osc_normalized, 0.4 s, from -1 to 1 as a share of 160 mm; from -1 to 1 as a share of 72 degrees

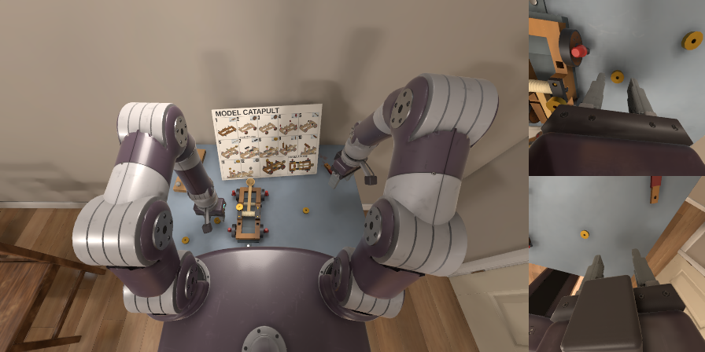R 395 -260 172, 0 1 -100, 52 -85 -1, 53. L 309 182 45, 0 0 -100, 7 100 0, 41. Base. Head 0 57. Camera 11 0 799, 54 0 -84, 0 -100 0

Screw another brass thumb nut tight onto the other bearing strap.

[0.000, 0.000, 0.000, 0.000, 0.000, 0.000, -0.13, 0.009, 0.007, -0.094, 0.006, 0.002, -0.017, 0.12, 0.000, 0.000, 0.000, 0.000, 0.000]
